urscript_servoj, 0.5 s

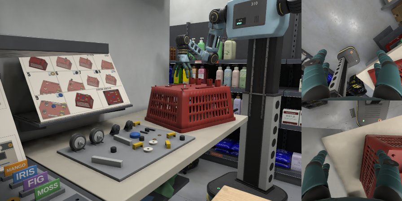R joints -12 15 7 126 18 -115 -87, 333 -302 220, 0 0 -100, 0 100 0, 112, tips 19 -66 131, 19 66 131, -19 66 131, -19 -66 131. L joints 42 105 -64 120 -90 66 -11, 320 449 305, 0 0 -100, 88 -48 0, 112, tips 19 66 131, 19 -66 131, -19 -66 131, -19 66 131. Torso joints 915. Base. Camera 1368 711 303, -60 -78 -17, -79 61 0
servoj([-0.2012, 0.2630, 0.1230, 2.1922, 0.3109, -1.9993, -1.5097]) # right
rq_move(0) # right
set_thumb([0.019, -0.066, 0.131]) # right
set_index([0.019, 0.066, 0.131]) # right
set_middle([-0.019, 0.066, 0.131]) # right
set_ring([-0.019, -0.066, 0.131]) # right
servoj([0.7345, 1.8407, -1.1182, 2.1001, -1.5748, 1.1575, -0.1954]) # left
rq_move(0) # left
set_thumb([0.019, 0.066, 0.131]) # left
set_index([0.019, -0.066, 0.131]) # left
set_middle([-0.019, -0.066, 0.131]) # left
set_ring([-0.019, 0.066, 0.131]) # left
set_torso([0.915])
set_base([0.000, 0.000, 0.0000])

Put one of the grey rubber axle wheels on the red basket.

servoj([-0.1989, 0.2631, 0.1208, 2.1904, 0.3095, -2.0004, -1.5087]) # right
servoj([0.7343, 1.8400, -1.1184, 2.0986, -1.5744, 1.1572, -0.1964]) # left
set_base([0.026, 0.116, -0.3016])
